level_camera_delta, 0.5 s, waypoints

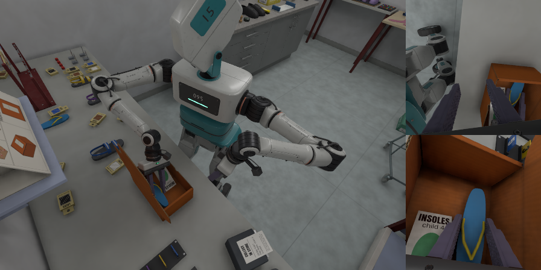R -148 876 394, 9 83 -55, -71 -33 -62, 45. L 94 713 414, -27 95 17, -54 -1 -84, 50. Base. Camera 1730, 5 76 65, 100 -6 0

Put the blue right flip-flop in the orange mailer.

R500501501500500500517 L500500500 B500500500
